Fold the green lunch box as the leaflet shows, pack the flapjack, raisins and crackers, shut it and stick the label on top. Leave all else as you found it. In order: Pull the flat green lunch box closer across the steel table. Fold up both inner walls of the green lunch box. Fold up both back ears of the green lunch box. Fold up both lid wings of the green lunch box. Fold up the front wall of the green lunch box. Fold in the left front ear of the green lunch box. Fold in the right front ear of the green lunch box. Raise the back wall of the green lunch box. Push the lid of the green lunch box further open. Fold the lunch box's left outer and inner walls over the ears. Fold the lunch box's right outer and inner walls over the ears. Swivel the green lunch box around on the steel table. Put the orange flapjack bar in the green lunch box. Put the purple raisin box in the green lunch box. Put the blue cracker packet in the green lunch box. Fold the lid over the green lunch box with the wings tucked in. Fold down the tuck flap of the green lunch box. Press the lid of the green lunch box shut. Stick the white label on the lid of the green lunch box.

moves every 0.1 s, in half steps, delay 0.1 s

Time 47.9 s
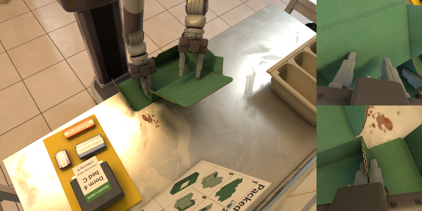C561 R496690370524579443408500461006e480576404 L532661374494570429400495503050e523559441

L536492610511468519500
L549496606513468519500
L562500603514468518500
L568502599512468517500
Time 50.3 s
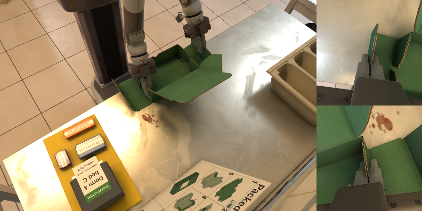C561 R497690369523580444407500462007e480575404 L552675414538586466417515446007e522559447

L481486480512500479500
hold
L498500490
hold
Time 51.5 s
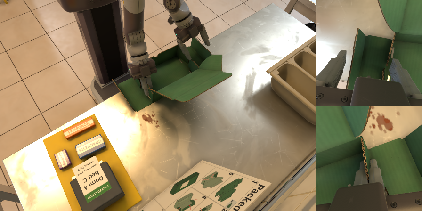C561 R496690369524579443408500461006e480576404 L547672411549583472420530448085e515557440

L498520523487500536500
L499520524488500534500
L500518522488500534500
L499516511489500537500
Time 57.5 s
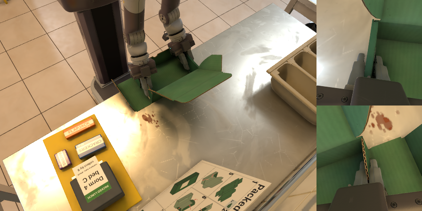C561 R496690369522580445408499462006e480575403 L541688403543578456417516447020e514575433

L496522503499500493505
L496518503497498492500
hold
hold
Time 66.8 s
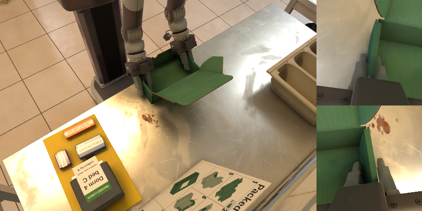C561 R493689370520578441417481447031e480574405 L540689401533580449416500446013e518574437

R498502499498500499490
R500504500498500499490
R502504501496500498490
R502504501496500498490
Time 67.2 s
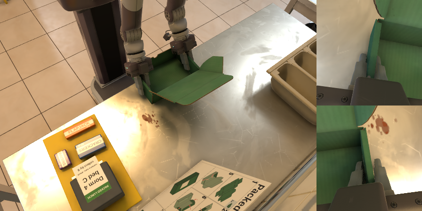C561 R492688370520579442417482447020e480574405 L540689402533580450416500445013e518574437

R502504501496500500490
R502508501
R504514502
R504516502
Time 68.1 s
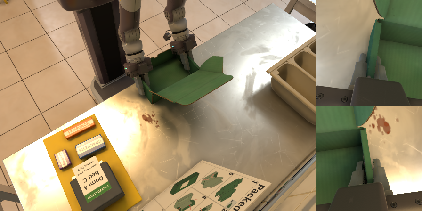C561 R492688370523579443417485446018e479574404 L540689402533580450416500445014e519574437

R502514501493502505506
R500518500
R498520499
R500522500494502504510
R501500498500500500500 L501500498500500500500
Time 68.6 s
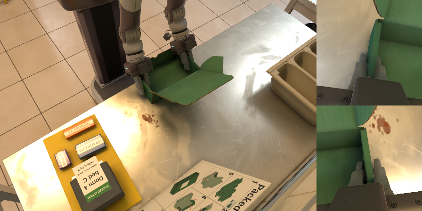C561 R492689370522579443417484446019e479574404 L540689402533580450416500445013e519574437

hold
R501496498
L499500502
R499498502498500499497
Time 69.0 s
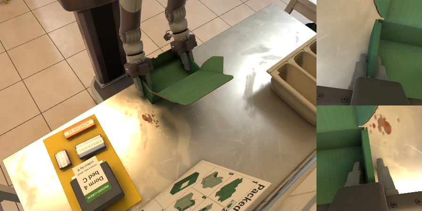C561 R493689370522579443417484446029e479574403 L540689401533580450416500445013e519574437

R497498501498500499497
R497498501500500500497
hold
R500498500500500500496
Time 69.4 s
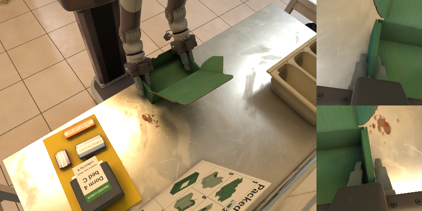C561 R493689370522579443417484446023e479574404 L540689401533580450416500445013e519574437

R499498502498500499507
R501496503502502486500
R501492507509504471506
R489464523513504477500
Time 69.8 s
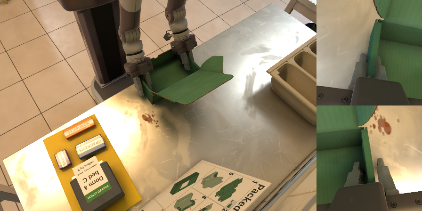C561 R493688370525578443417488446030e478574403 L540689401533580450416500445013e519574437

R473428542514500494500 L499500502500500500492
R454404540523496498500 L502500501496502498500
R438398523536494495524 L504498497494502495500
R430424498541520493500 L502484496494498495500
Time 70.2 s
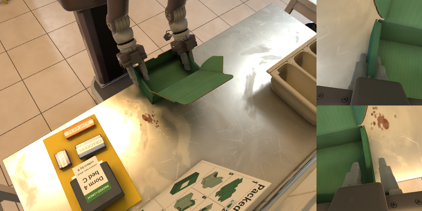C561 R488675377533582453416503446036e469559403 L540689401532580449416499446013e519574437

R432460476542554496500 L498466495495490496500
R439482466538576498500 L499470497498488499500
R439486466538582500500
R438490468536586499500 L499496502
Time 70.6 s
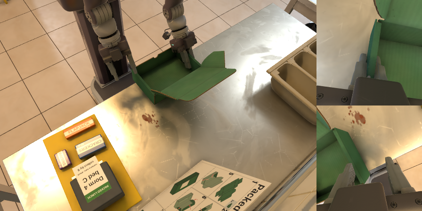C561 R474665373526591469404520478060e453543399 L540684401537578449419500441013e516571438

R437496465535588501500
R439504466534586503500e478500458 Le499500502
R440508467531582506500
R439512466528582507500
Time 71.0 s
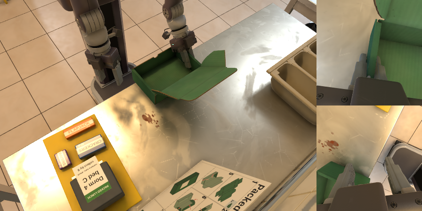C561 R462664366510598482411517543060e446541393 L540684401537578449419500441013e516570438

R435514464528586507500
R450510474519566507500
R477502491509532504500
R495498502
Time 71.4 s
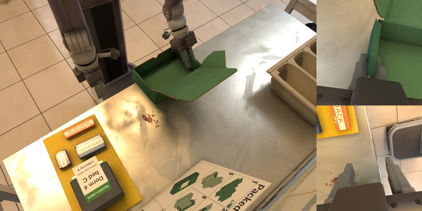C561 R450667360501600499448502585060e441544384 L540684400537578450419500441013e516570438

hold
hold
hold
hold
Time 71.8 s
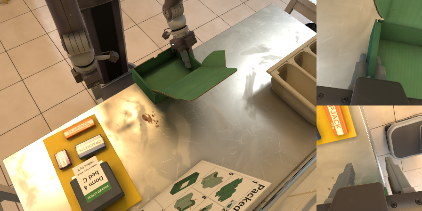C561 R450667360500600500451500587060e441544383 L540684401537578449419500441013e516570438

R499498502 L501496503
hold
hold
hold
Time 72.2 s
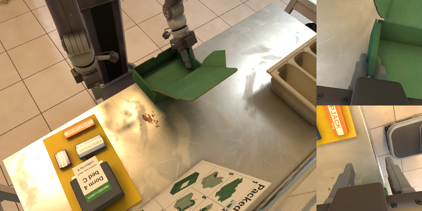C561 R450667360500600500451500587060e441544383 L541683401537578449419500441013e516570438

hold
B502495500
B507484500
B513469501
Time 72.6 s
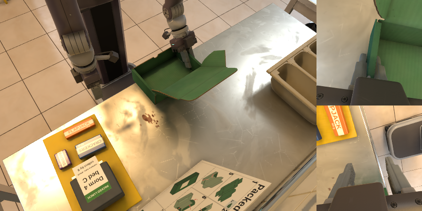C561 R449667359500600499451501587060e440544383 L540683400537578449419500441013e516570438

B518457501
B520451501
R494502495 B519452500
B517459500
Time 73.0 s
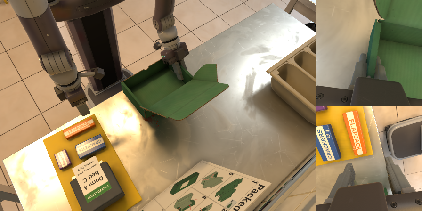C561 R439667341500600500451500587060e431545368 L529684382537578450419501441013e507570423

B512472500
B506487500
hold
hold
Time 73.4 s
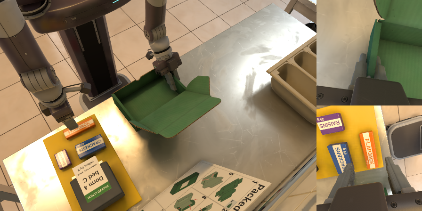C561 R433667332500600500451500587060e424544357 L524683373537578450419500441013e500570411

hold
hold
hold
hold
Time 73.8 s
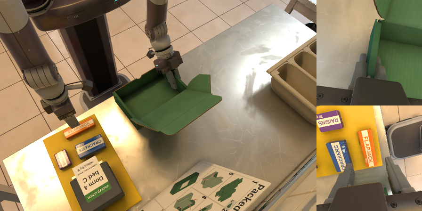C561 R433667333500600499450501587060e424544356 L524684374537578450419500441013e500570411

hold
hold
hold
hold
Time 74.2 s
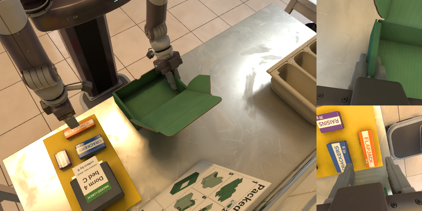C561 R433667333500600500451500587060e424544356 L524683374537578450419500441013e500570411

R504546502e510542483 L499508502500500500507
R508590502 L499518502
R507604503 L499520502
R504588502500500500500 L500512500498500499516
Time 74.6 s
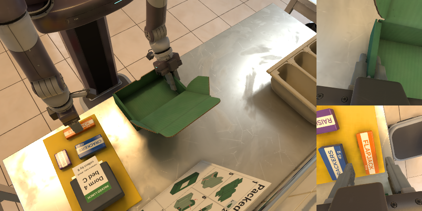C561 R434679333500600500451500587060e426553353 L524686374537578450419501441014e500572411

R500562504
R498532504498500499497 L498496504
R498510504
R501502503498500499497
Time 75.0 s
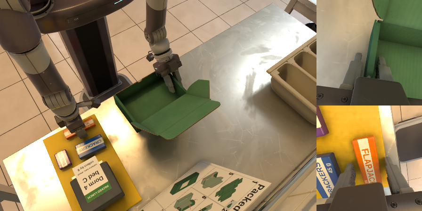C561 R434691333500600500451500587057e429565347 L524687374538578449419500441030e500574411

R502498501500500500500
R501498503500500500497
R499498502
R499498502500500500497
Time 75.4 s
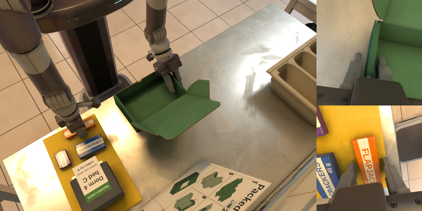C561 R435691333500600500451500587051e429565347 L524687374538578449419500441030e500574411

R499498502
R499498502500500500497
hold
R501498503500500500497
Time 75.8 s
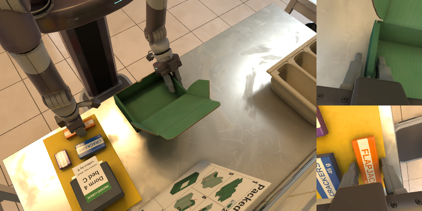C561 R434691333500600500451500587045e429565347 L524687374538578449419500441030e500574411

hold
R499498502500500500497
R499498502
R499498502500500500497
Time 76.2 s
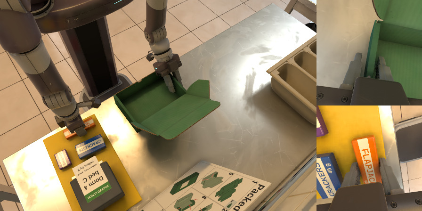C561 R434691333500600500451500587039e429565347 L524687374538578449419500441030e500574411

hold
R499498502500500500497
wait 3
R501464503 L489460519
R501428503498498499500 L481420535497502501500
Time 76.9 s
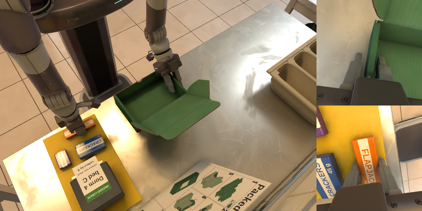C561 R434691333500600500451500587035e429565347 L524687374538578449419500441030e500574411

R503396504498486499500 L493404548488512506500
R512388508500470500500 L514414553478522509500
R545414517502454501500 L541436553469532514500
R576452526502446501500e517476526 L558454550465538517500e633494588
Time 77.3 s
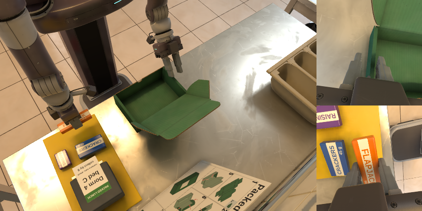C561 R435672333501600499442501581035e426549355 L523670382530574441415493448030e503558423

R601478531502440501500e525492521 L562464547465538518500e640510587
R614490535499434502500e568502535 L553470541465534517500e579510553
R618498546499428502500e545504522 L537478533474526512500e576522568
R614500553500426500500 L516488523
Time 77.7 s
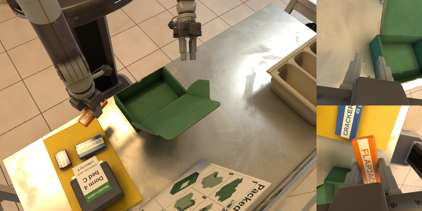C561 R455666339500600500413500550035e437545363 L534662391504560420407472475030e527559441

R612504558501428498500
R610506562501428498500 L498498499498500499500
R608506565501428498500
R609506568501428498500
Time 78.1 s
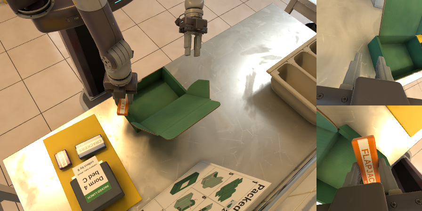C561 R478667350499600500400499499035e451549372 L537660394497555416407469482030e533560445

R607508569501430498500
R607512569502436496500
R593532560502452496500
R571560547501476498500
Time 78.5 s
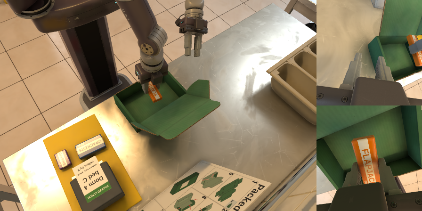C561 R501669364499600500412499452035e464556382 L537660394497554416407469482030e533561445

R544580528
R521588508
R505576498
R499552497
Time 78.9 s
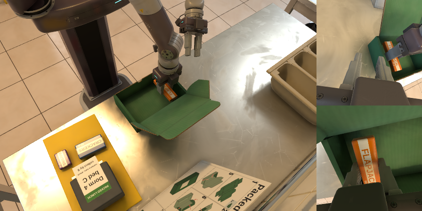C561 R512684370499600500418499443035e473571385 L537660394497554416407469482030e533560445

R498528499
R497510501
hold
hold
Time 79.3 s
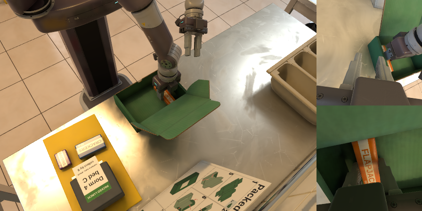C561 R512692370499600500418500443035e474578384 L537660394497554416407469482030e533561445

hold
hold
L496498500
R496498500 L494496499
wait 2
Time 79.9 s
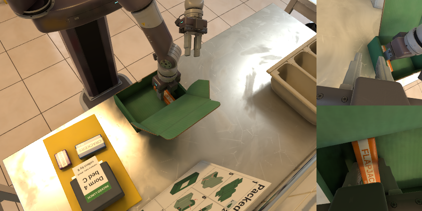C561 R512692370500600500418500443035e474578384 L536660394497554416407469482030e533560445

hold
R498498499500500500509
hold
hold
hold
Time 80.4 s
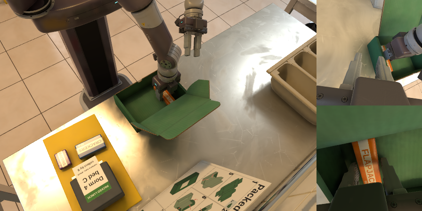C561 R512692370500600500418500443044e474578384 L536660394497554416407469482030e533560445

R497492501
R496458503
R492422503
R486400498
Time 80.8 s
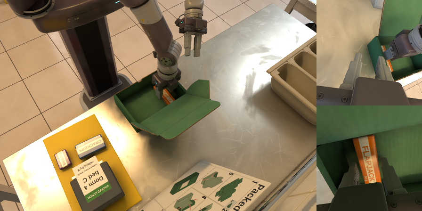C561 R512686370500600500418500443044e474575384 L536660394497554416407468482030e533560445

R470400488500500500520
R439432466
R409466445502502501500
R393484435502504501500
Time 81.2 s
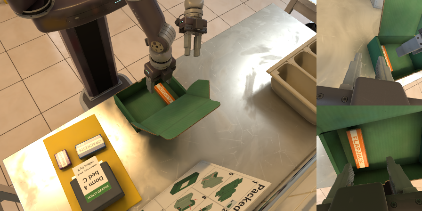C561 R503670365501600500418500443064e466558384 L536660394497554416407468483030e533560445

R392486433499504502500
R392488433
R390488434499504502500
R392488430
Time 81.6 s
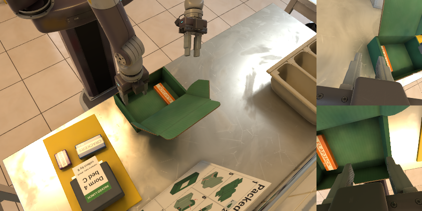C561 R481668351501600500417501445064e454551374 L536660394497554416407468483030e533560445

R393490427499504502500
R395490423499504502500
R398492422499504502500
R399492418499504502500
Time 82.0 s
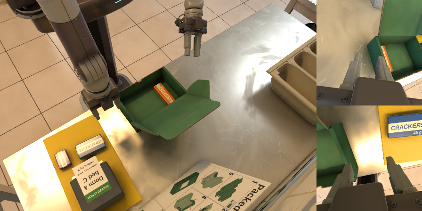C561 R460665336501600500415501447064e440547364 L536660394497554416407469483030e533560445

R402494417499504502500
R403494416499504502500
R403496416
R405498417499502502500
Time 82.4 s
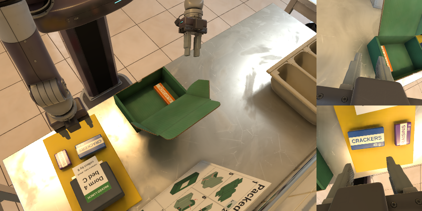C561 R440665319501600501414501450064e427548355 L536660394497554416407469483030e533560445

R409504421
R431520440496502503500
R457536464
R480528486
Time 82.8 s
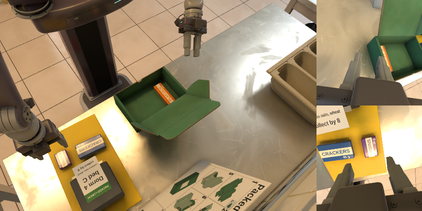C561 R424668305501600501413501451064e416554347 L536660393497554416407469482030e533560445

hold
hold
hold
hold
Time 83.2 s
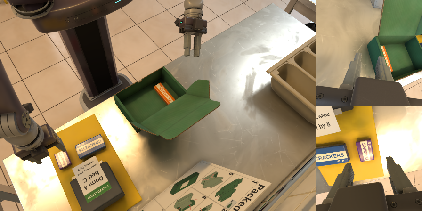C561 R423670303500600500413500451064e415557345 L536660393497554416407469482030e533560445

hold
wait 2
R501498503
hold
hold
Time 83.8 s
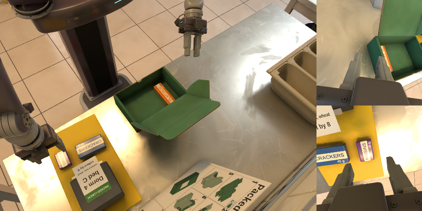C561 R423670303500600500413500451064e415557345 L536660393497554416407469482030e533560445

hold
R506538501500500500497
R514576502
R512590503500502500497
R505578503
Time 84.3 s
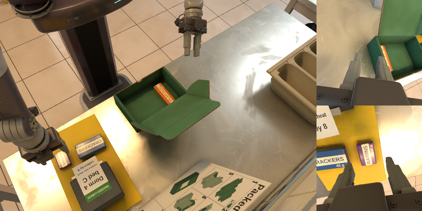C561 R424678304500600500413500451061e417563342 L536660394498554416407469482030e533560445

R498554504498500499497
R498528504 L498498504
R499510502498500499497
hold
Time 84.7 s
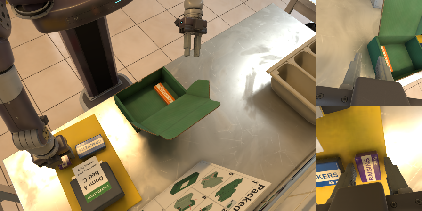C561 R425690304500600500413500451055e418573339 L536660393498554416407469482030e533560445

R499498502500500500497
hold
R499498502500500500497
hold
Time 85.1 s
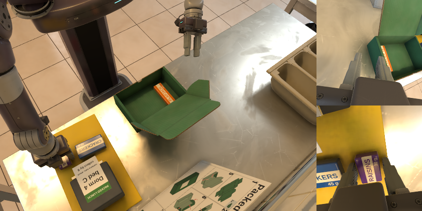C561 R425691304500600500413500451049e418573339 L536660393497554416407469482030e533560445

R499498502500500500497
hold
R499498502500500500497
hold
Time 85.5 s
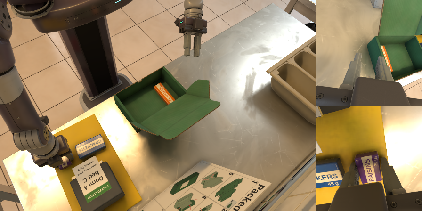C561 R425691304500600500413500451043e418573339 L536660394497554416407469482030e533560445

R499498502498500499497
hold
hold
hold
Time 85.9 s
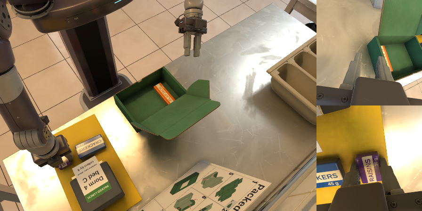C561 R425690304500600500413500451039e418573339 L536660394497554416407469482030e533560445

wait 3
L500500504
hold
L501498503
hold
hold
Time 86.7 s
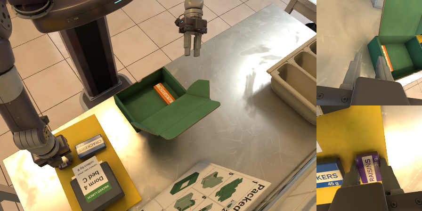C561 R425690304500600500413500451039e418573339 L536660394497554416407469482030e533561446

R499466502
R499430502
R502400505
R511392514502498501500
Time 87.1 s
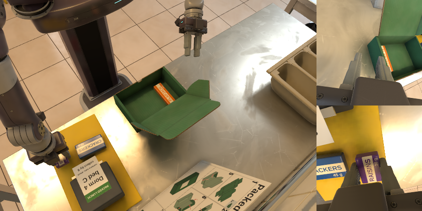C561 R425681304500600499413500451039e417567341 L536660394497554416407469482030e533560446

R537416538
R565448562502496501500
R581474577500494500500
R587488582
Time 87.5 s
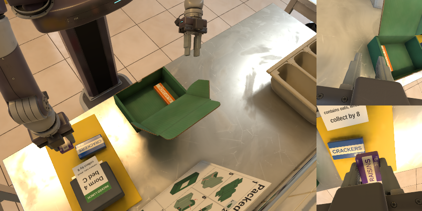C561 R435666313500600499414499449039e421553350 L536660394498554416407469482030e533560446

R588498584503496499500
R587500586503496499500
R588500584501494498500
R590500581501494498500
